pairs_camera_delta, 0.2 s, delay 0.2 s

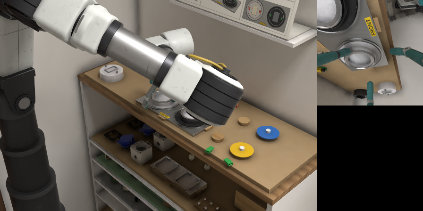R -4 -33 1449, -18 44 88, -97 -24 -8, 92, tips 0 -53 199, 46 27 200, -45 26 199. Base. Camera 1688, -2 -84 -55

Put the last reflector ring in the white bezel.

position x=-5 y=-3 z=+3 grip=-1 thumb thumb_x=+0 thumb_y=+0 thumb_z=+0 index index_x=+0 index_y=+0 index_z=+0 middle middle_x=+1 middle_y=+0 middle_z=+0 | base forward=+0 left=+0 turn_left=+0.0
